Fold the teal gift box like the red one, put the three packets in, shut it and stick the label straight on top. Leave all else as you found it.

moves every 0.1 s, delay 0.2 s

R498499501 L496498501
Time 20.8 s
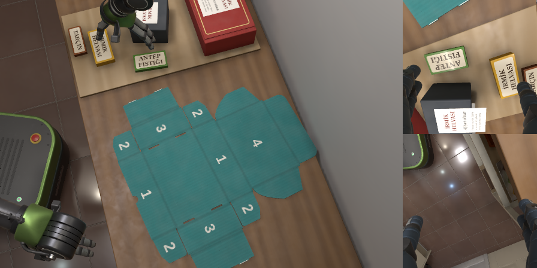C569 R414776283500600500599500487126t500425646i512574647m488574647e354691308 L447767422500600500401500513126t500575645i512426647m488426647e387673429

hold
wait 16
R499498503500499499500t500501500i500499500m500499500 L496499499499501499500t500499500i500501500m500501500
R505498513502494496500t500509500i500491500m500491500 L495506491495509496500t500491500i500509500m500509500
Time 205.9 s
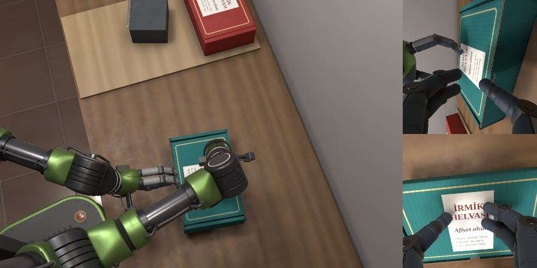C569 R509776327500600499516499401041t500466648i512526648m488523647e438708266 L478771321589544516457590493024t500521646i512481647m488480647e356718341

R490511498 L479486496
R496513500 L490492498
R499510500
hold
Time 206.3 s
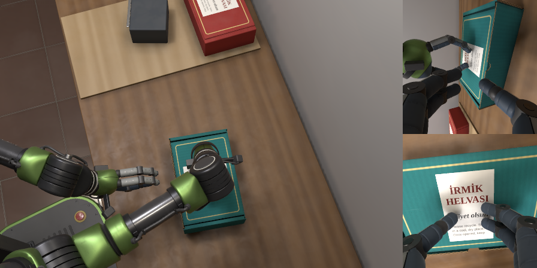C569 R503778326501600499516499401031t500475646i512524647m488523647e433711263 L468765320589543516457590493024t500521646i512481647m488480647e347718344

R499503498 L499500500
R499499498i500499500
R495494498
R488488497
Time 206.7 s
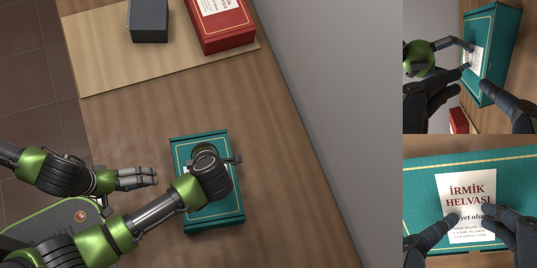C569 R503779326501600499516499401030t500476645i512524647m488523647e433711263 L467765319589543516457590493024t500521646i512481647m488480647e346718345

R480488496
R475493496
R476501496
R484507497
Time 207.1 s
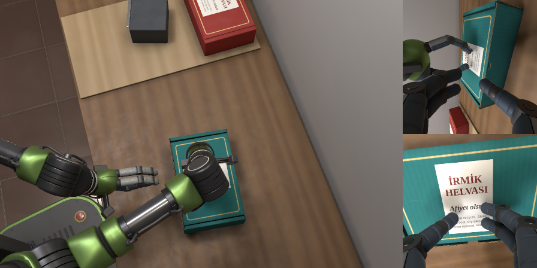C569 R500776325500600499516499401030t500476646i512523647m488523647e430712262 L468765320589543516457590493024t500521646i512481647m488480647e346718345

R491511499
R497511500
R499508500
R499504500
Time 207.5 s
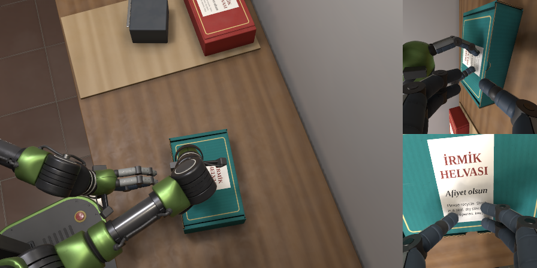C569 R493778324500600499516498401030t500476646i512523647m488523647e425714259 L467765319589543516457590493024t500521646i512481647m488480647e346718345

R499501499
R499496499
R499486498
R499474498
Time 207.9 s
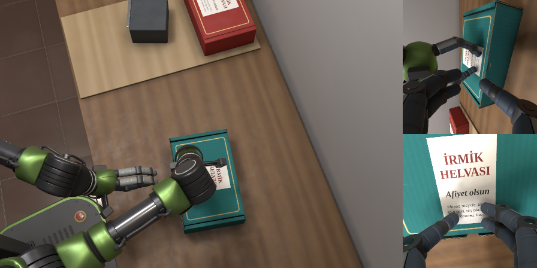C569 R493779325501600499516499401029t500476645i512523647m488523647e425714259 L467765319589543516457590493024t500521646i512481647m488480647e346718345

R498466491
R498463480
R498466469
R498471461
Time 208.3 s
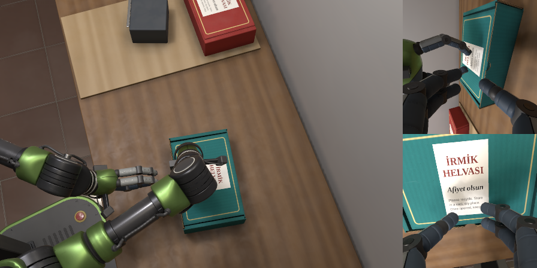C569 R493770323500600499516499401030t500476646i512523647m488523647e424715259 L468765320589543516457590493024t500521646i512481647m488480647e346718345

R498476458
R498478456
R498481461
R498484468
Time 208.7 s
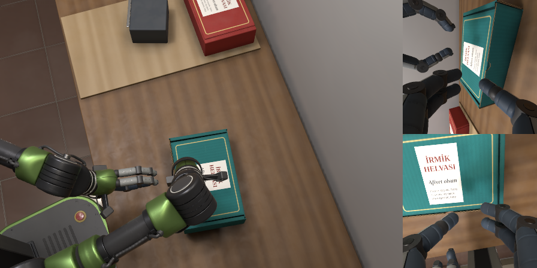C569 R493760310501600499516499401030t500476646i512523647m488523647e420716254 L467765319589543516457590493024t500521646i512481647m488480647e346718345

R498489479
hold
hold
hold
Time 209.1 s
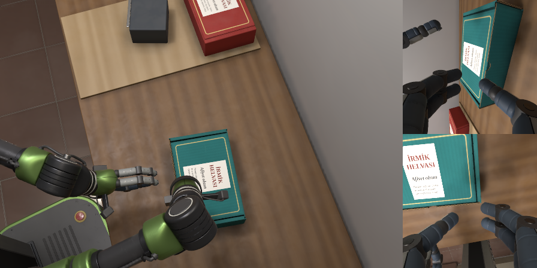C569 R492755300501600499516499401030t500476646i512523647m488523647e417717250 L467765319589543516457590493024t500521646i512481647m488480647e346718345

hold
hold
hold
hold
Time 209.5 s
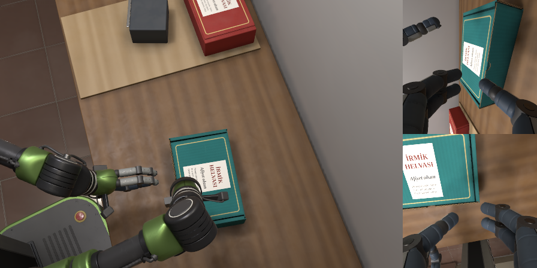C569 R492755299500600499516499401030t500476646i512523647m488523647e417717250 L468765320589543516457590493024t500521646i512481647m488480647e346718345

hold
hold
hold
hold
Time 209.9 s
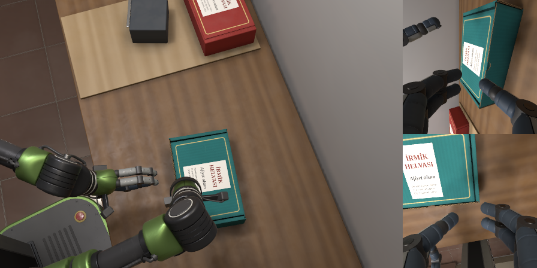C569 R492755299500600499516499401030t500476646i512523647m488523647e417717250 L467765319589543516457590493024t500521646i512481647m488480647e346718345

done
